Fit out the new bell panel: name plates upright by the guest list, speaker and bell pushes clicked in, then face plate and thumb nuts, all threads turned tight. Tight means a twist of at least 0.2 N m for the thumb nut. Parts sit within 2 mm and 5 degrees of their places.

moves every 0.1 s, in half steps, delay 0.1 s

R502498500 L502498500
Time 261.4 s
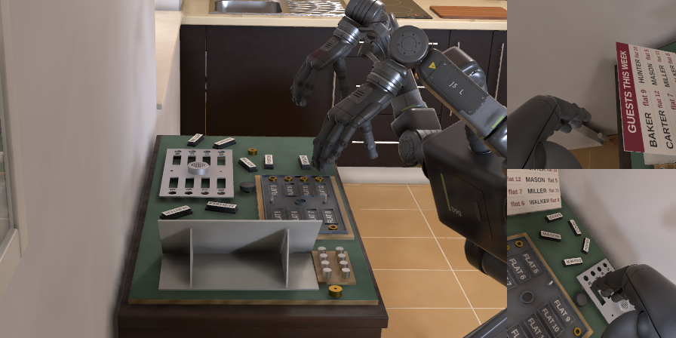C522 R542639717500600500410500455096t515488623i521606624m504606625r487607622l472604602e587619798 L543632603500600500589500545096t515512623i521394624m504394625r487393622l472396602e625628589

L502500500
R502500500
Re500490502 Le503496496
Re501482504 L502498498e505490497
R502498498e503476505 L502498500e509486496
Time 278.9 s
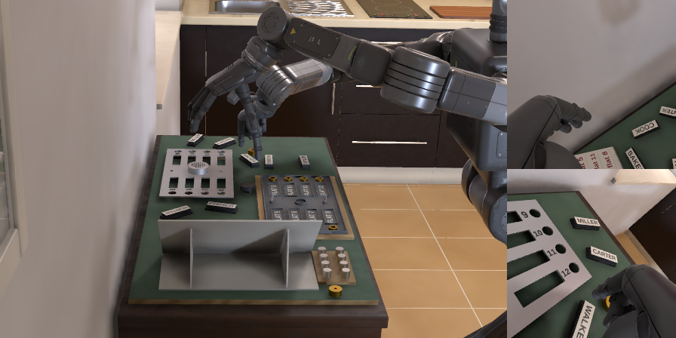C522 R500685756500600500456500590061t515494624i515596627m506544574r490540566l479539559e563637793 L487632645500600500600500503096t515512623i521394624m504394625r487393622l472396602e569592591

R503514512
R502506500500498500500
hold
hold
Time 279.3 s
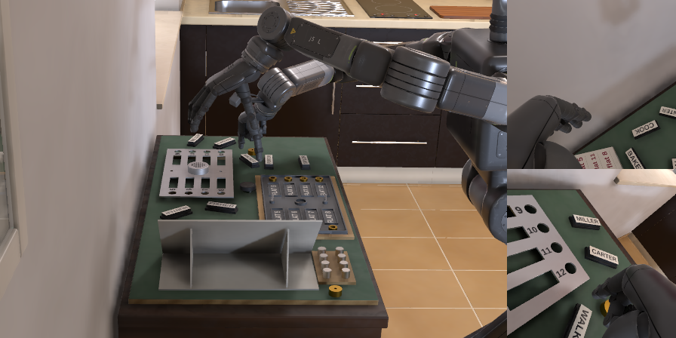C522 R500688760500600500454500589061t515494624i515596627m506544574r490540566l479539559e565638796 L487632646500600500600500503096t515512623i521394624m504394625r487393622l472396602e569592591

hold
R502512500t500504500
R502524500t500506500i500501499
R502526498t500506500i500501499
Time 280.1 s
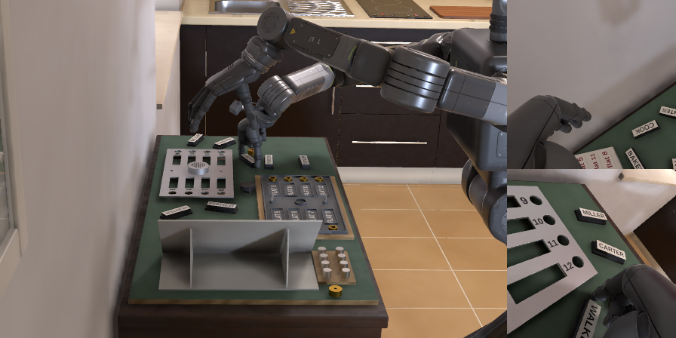C522 R500693759500600500454500589050t515504624i515593627m506544574r490540566l479539559e566640795 L487632645500600500600500503096t515512623i521394624m504394625r487393622l472396602e569592591

Rt500505500
Rt500505500
Rt500505500
Rt500505500
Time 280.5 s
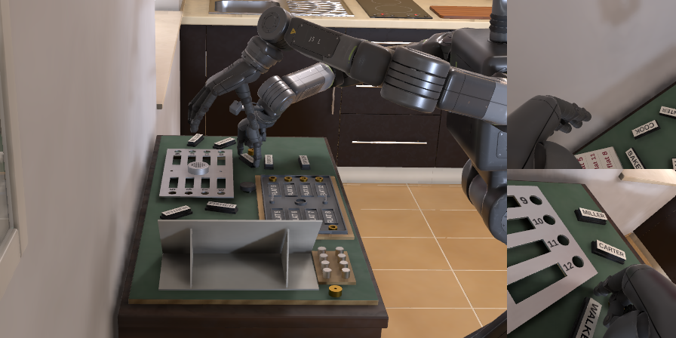C522 R500693759500600500454500589048t515510624i515601625m506544574r490540566l479539559e566640795 L487632645500600500600500503096t515512623i521394624m504394625r487393622l472396602e569592591

R502496500
R502482498500494500500t500503500
R506466492500482500500t500503500
R518448471500458500500e507470522
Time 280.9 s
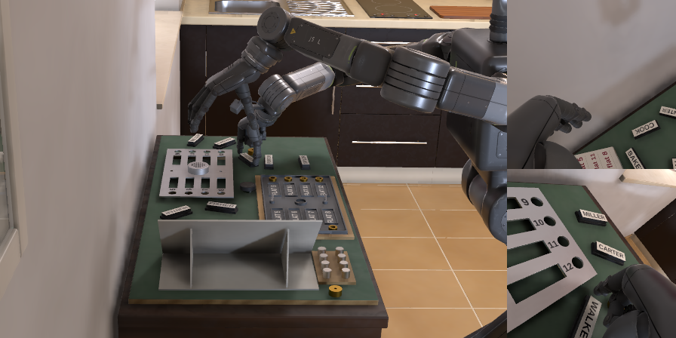C522 R500691759500600500451500587044t515514624i515601625m506544574r490540566l479539559e566640795 L487632645500600500600500503096t515512623i521394624m504394625r487393622l472396602e569592591

R533444442500432498500e510466529
R549456415502414496500t500502500e511474523
R560476397502406496500e507486512
R564492389502404496500
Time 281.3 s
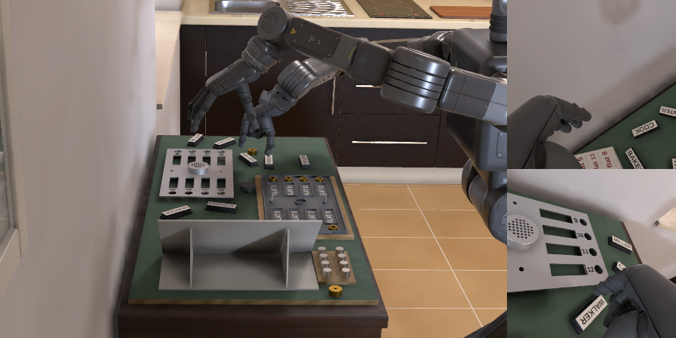C522 R507682747502600502417500556041t515516624i515601625m506544574r490540566l479539559e568634800 L488632646500600500600500503096t515512623i521394624m504394625r487393622l472396602e569592591

R562498389502406496500t500501500
R562498389502406496500
R564498387502404498500t500501500e489496485
R564498389502404500500t499500500i500497501e483494479
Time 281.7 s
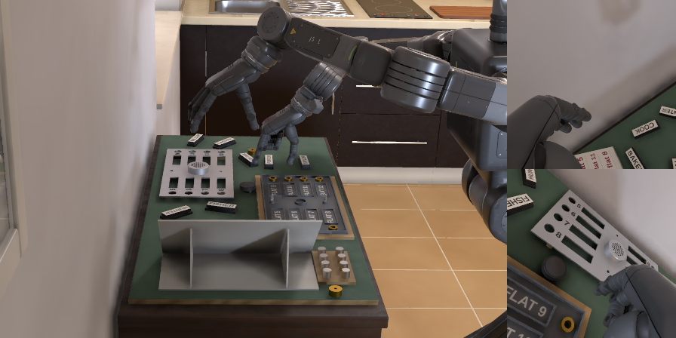C522 R519682725502600505400502494040t515517624i515601625m506544574r490540566l479539559e568634800 L487632645500600500600500503096t515512623i521394624m504394625r487393622l472396602e569592591

R564498389504406500500t500504500i500493502m500500498r500501498l500500498e476494469
R564498389504406500500t500501500i500497500m500500501r499500500l500500501e472496462
R564498389502404500500m500500501l500500501e469494452
R562498389502404500500t500501500m500500501r500500501
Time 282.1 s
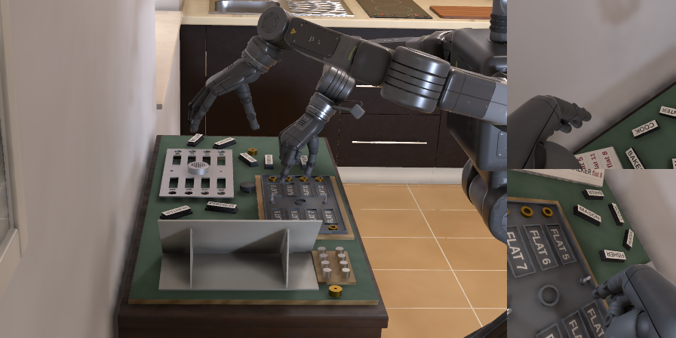C522 R530682703497600508424503435035t515519624i515595627m506544574r490540565l479539559e563633795 L487632645500600500600500503096t515512623i521394624m504394625r487393622l472396602e569592591

R562502391502406500500t500501500
R560506395502408502500
R555514407502416502500t500501500
R540520434500436502500t500501500i500508498
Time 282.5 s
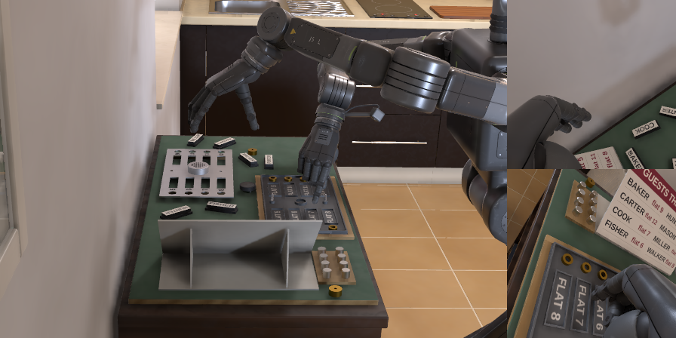C522 R542683682492599507477505403034t515520624i515593627m506544574r490540566l478539560e556632782 L487632645500600500600500503096t515512623i521394624m504394625r487393622l472396602e569592591

R522524463500458502500t500502500
R509522486500480500500
R504516498
Rt500502500
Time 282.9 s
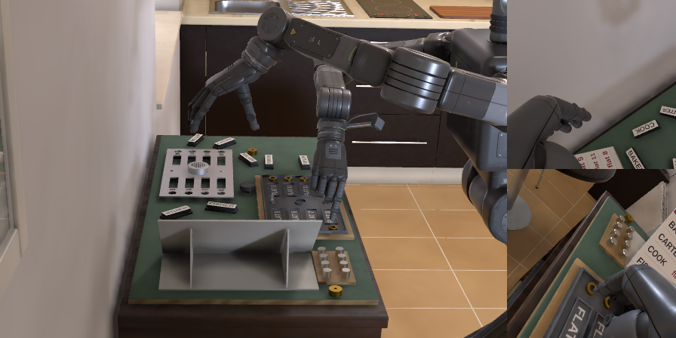C522 R545687674489599505503506400036t515521624i515600626m506544574r490540566l478539560e553634773 L487632645500600500600500503096t515512623i521394624m504394625r487393622l472396602e569592591

hold
Rt500501500
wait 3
Rt500499500i500498501l500500499
Rt500496500i500501499
Rt500501500i500497500
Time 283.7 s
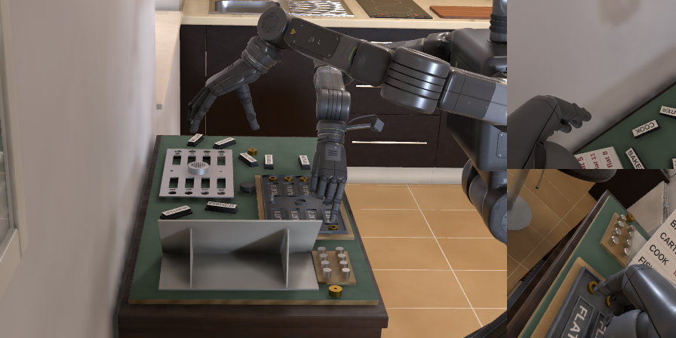C522 R545688674490599505503506400034t515523624i515599626m506544574r490540566l478539560e553634773 L487632645500600500600500503096t515512623i521394624m504394625r487393622l472396602e569592591

Rt500501500i500496500l501500500
Rt500501500i500494500
Rt500501500
Ri500496500
Ri500495500
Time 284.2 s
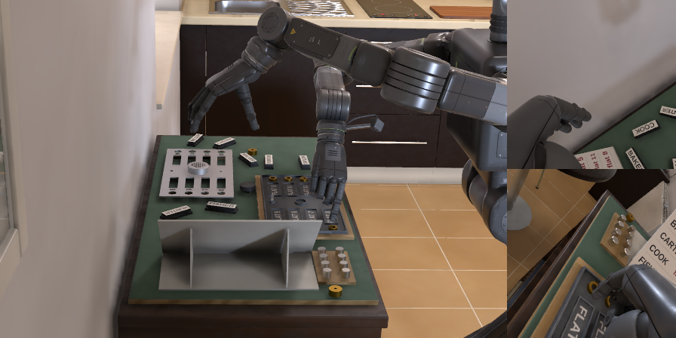C522 R545688674490599505503506400031t515523624i515593625m506544574r490540566l479539559e553634773 L487632645500600500600500503096t515512623i521394624m504394625r487393622l472396602e569592591

hold
Rt500501500i500496500
Rt500502500i500495500
hold
Rt500502500i499495500
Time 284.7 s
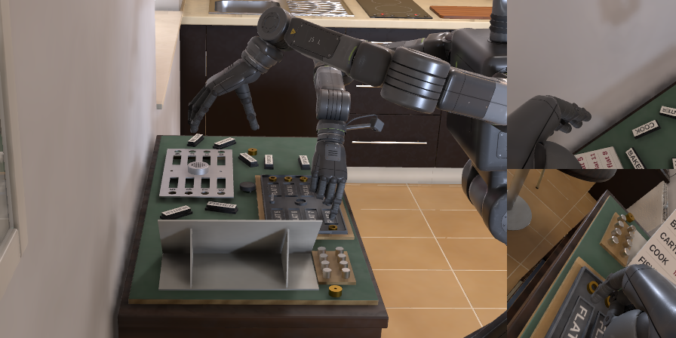C522 R545688674490599505503506400027t515524624i516587626m506544574r490540566l479539559e553634773 L487632645500600500600500503096t515512623i521394624m504394625r487393622l472396602e569592591

Rt500502500i499495500
Rt500502500i500495500
Rt500503500i500495500
Rt500503500i500495500
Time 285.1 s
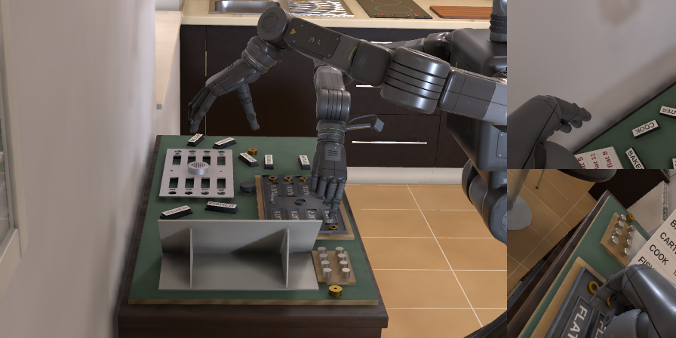C522 R545688674490599505503506400022t515526624i515581626m506544574r490540566l479539559e553634773 L487632645500600500600500503096t515512623i521394624m504394625r487393622l472396602e569592591

Rt500503500i500495500
Rt500503500i500495500
Rt500503500i500494500
Rt500503500i500494500
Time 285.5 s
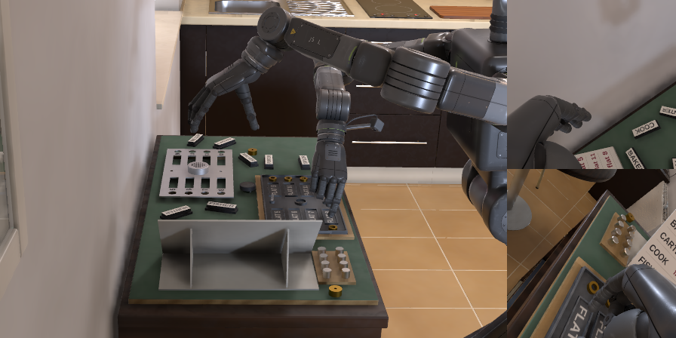C522 R545688674490599505503506400015t515529624i515575626m506544574r490540566l479539559e553634773 L487632645500600500600500503096t515512623i521394624m504394625r487393622l472396602e569592591

Rt500503500i500494500
Rt500503500i500494500
Rt500504500i500494500
Ri500494500
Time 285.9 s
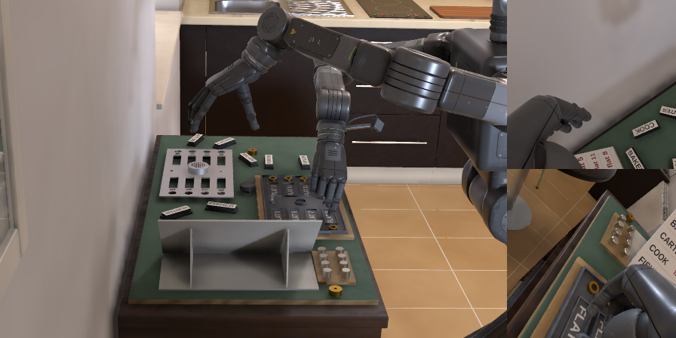C522 R545688674490599505503506400008t515533624i515568626m506544574r490540566l479539559e553634773 L487632645500600500600500503096t515512623i521394624m504394625r487393622l472396602e569592591

Rt499504500i500494500
Rt499504500i500494500
Rt500504500i501494500
Rt500504500i501494500
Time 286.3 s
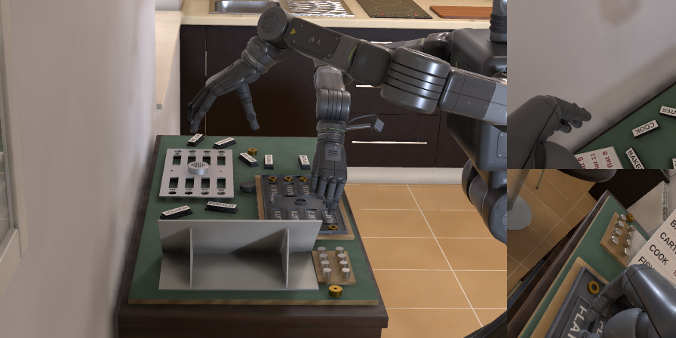C522 R545688674490599505503506400000t515537624i515561626m506544574r490540566l479539559e553634773 L487632645500600500600500503096t515512623i521394624m504394625r487393622l472396602e569592591

hold
R502488502t500491500i499505500
R500472506498504500500t500485500i499512499
R484462531498514500500t500480500i499518500e506476532
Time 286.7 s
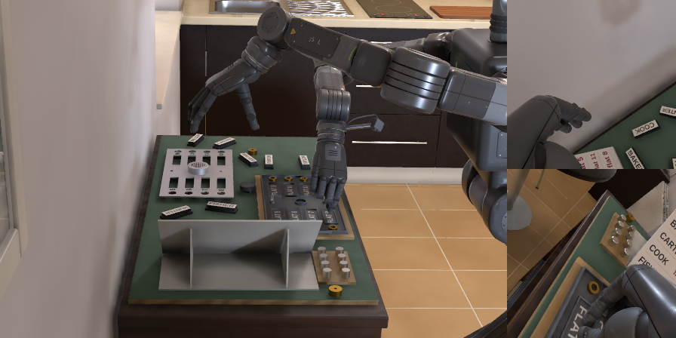C522 R545687674490599505503506400000t515539625i516557626m506544574r490540566l479539559e553634773 L487632645500600500600500503096t515512623i521394624m504394625r487393622l472396602e569592591

R464462568498528498500t500485500i499515500e519472563
R446472601498538496500e535478592
R437486617498542496500e547488599
R433496622496544496500e555494595
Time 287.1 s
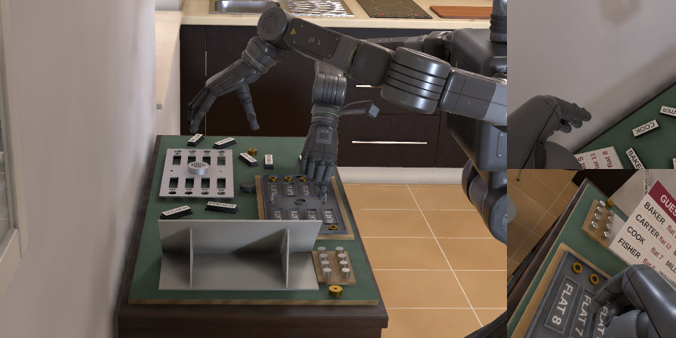C522 R539681686492600505487504401025t515520625i515575626m506544574r490540566l479539559e556630784 L487632645500600500600500503096t515512623i521394624m504394625r487393622l472396602e569592591

R431498624496546498500e559496589
R431498624496546498500e560492579
R431498622498544498500
R431498622498544498500
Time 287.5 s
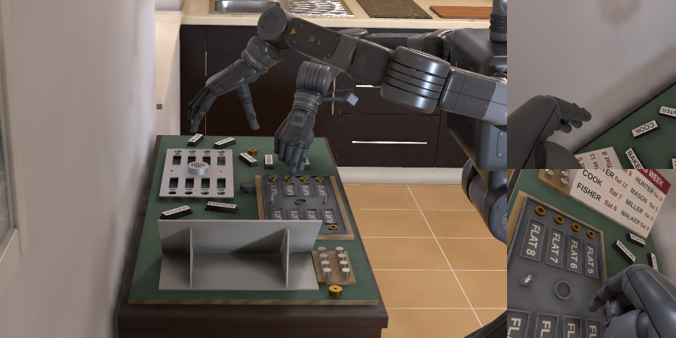C522 R526680710495600504458502409026t515519625i515576626m506544574r490540566l479539559e568628802 L487632645500600500600500503096t515512623i521394624m504394625r487393622l472396602e569592591

R433498622496544498500
R433498620496546498500
R433500622496546498500
R435504619496544500500e534492528
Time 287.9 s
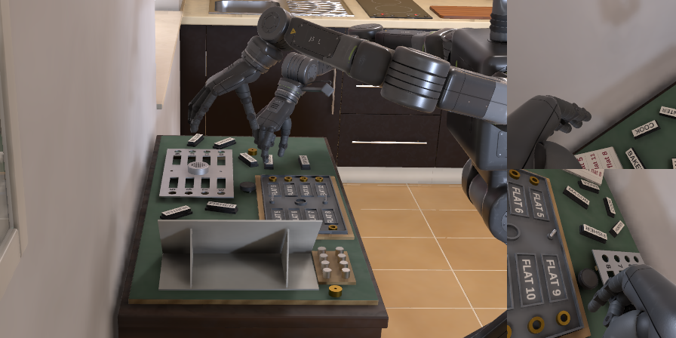C522 R513681735499600503432501426026t515519625i515576626m506544574r490540566l479539559e579627812 L487632646500600500600500503096t515512623i521394624m504394625r487393622l472396602e569592591

R440514611496540500500
R453524588498534500500
R471530552498526500500
R489528521
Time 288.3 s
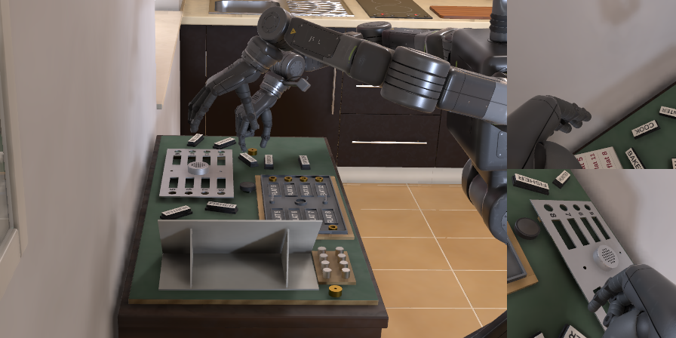C522 R502683757500600500415500448026t515519625i515576626m506544574r490540566l479539559e585627816 L487632646500600500600500503096t515512623i521394624m504394625r487393622l472396602e569592591

R498518504500506502500
R502510498
hold
hold
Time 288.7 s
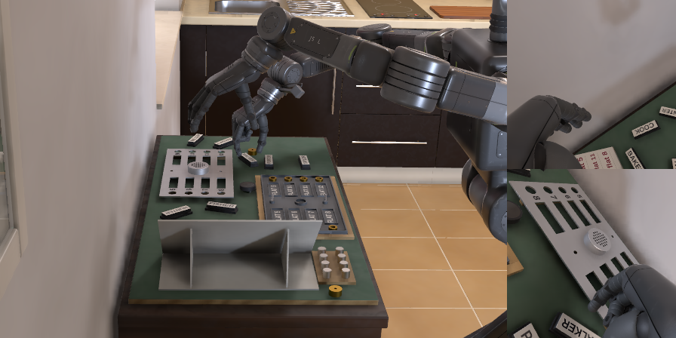C522 R500688760500600499411499454026t515519625i515576626m506544574r490540566l479539559e585629816 L487632646500600500600500503096t515512623i521394624m504394625r487393622l472396602e569592591

hold
hold
hold
R500496496
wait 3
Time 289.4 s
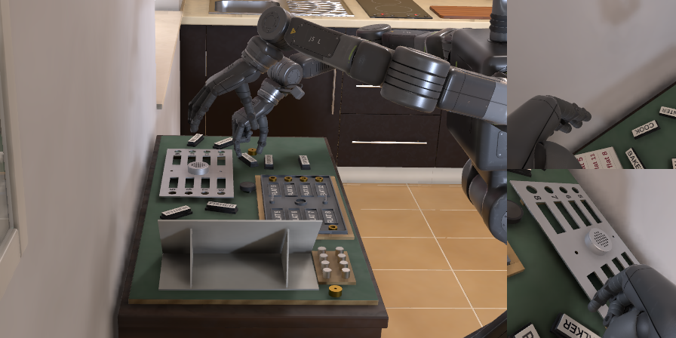C522 R500688759499600499411499454026t515519625i515576626m506544574r490540566l479539559e585629816 L487632646500600500600500503096t515512623i521394624m504394625r487393622l472396602e569592591

R502510504502500498500t500505500i500495500
R504522508t500507500i500493500
R504526506
R502516502t500505500i500493500
Rt500505500i500493500
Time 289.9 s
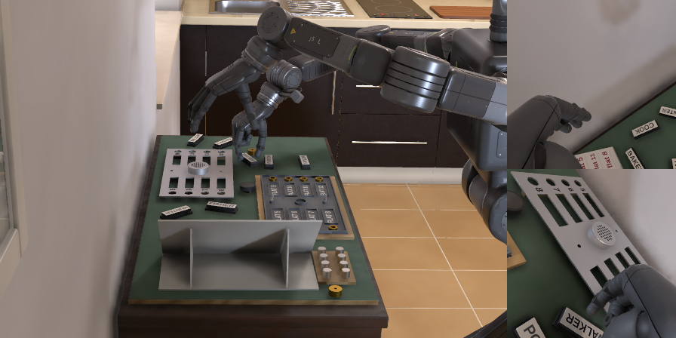C522 R500692761500600500411500454018t515524625i515570626m506544574r490540566l479539559e585630816 L487632646500600500600500503096t515512623i521394624m504394625r487393622l472396602e569592591

Ri500493500
R502498498t500505500i501493500
Rt500505500i501493500
Rt500501499i500496499
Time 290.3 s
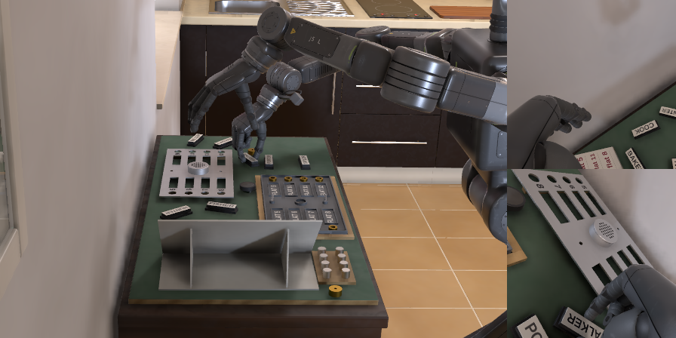C522 R500693761500600500411500454009t515529625i515563626m506544574r490540566l479539559e585630816 L487632646500600500600500503096t515512623i521394624m504394625r487393622l472396602e569592591

Rt501505499i501494498m500500499r500500499
Rt501508498i501492497m500500497r500500497l500500498
R502496500t501508498
R504482498500494500500t501509498i501492498m500500497r500500497l500500497
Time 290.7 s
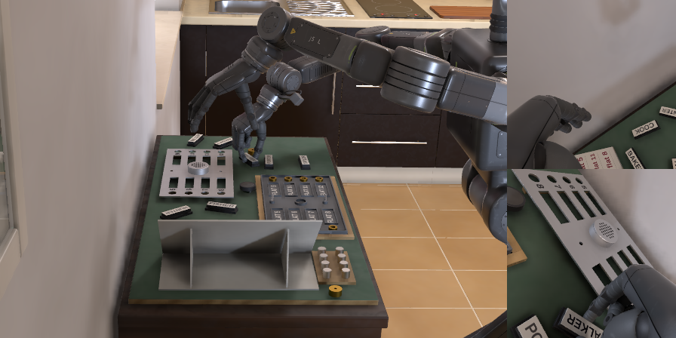C522 R500693761500600500411500454008t515530625i516560626m506544573r490540564l479539558e585630816 L487632646500600500600500503096t515512623i521394624m504394625r487393622l472396602e569592591

R506466492500482500500t501510497i502491497m500500497r500500497
R518448469498456502500t501511497i502490497m500500497r500500497l501501498
R533442440498432502500t501512497i502488497m500500497r500500497l501501498
R549454413496414502500
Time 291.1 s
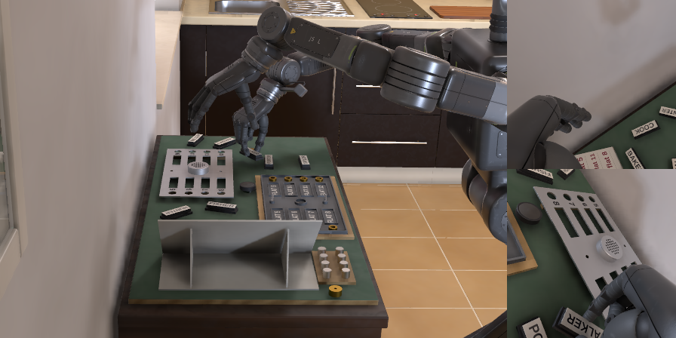C522 R502686757500600500422500437007t515530624i516560626m506544569r490540561l479540555e585629816 L487632646500600500600500503096t515512623i521394624m504394625r487393622l472396602e569592591

R560474395496408500500t501513497i501487496m500500497r500500497l500500498e462508470
R564492389496406498500e450514457
R564496387494404498500m500500497l500500498e439516443
R564498387494402498500t501512496m500500497r500501498l500501498
